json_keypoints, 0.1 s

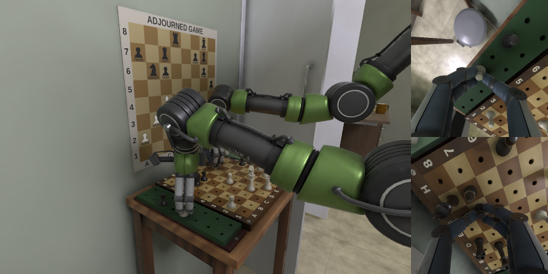R 670 -66 17, -9 0 -100, -92 38 8, 6, tips 0 -10 144, 12 14 147, -12 11 145. L 567 208 23, -4 10 -99, 53 -84 -11, 4, tips 0 11 145, 12 -11 146, -12 -10 146. Base. Camera 263 560 327, 55 -79 -28, -82 -58 0
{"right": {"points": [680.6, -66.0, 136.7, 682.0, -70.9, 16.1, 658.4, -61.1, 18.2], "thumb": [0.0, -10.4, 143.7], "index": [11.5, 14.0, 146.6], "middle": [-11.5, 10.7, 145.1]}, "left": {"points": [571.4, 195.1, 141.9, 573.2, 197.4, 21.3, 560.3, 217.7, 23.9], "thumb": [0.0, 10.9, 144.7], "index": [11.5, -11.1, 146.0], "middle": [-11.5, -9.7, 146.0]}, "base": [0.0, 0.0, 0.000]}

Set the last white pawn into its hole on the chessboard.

{"right": {"points": [678.9, -65.8, 146.5, 683.5, -72.2, 25.6, 652.3, -59.2, 28.4], "thumb": [0.0, -15.9, 145.0], "index": [11.5, 15.9, 146.2], "middle": [-11.5, 14.4, 145.1]}, "left": {"points": [571.9, 195.0, 152.8, 573.8, 197.0, 32.1, 560.6, 217.8, 34.8], "thumb": [0.0, 11.9, 144.6], "index": [11.5, -12.1, 146.0], "middle": [-11.5, -9.7, 146.6]}, "base": [0.1, 0.2, 0.000]}
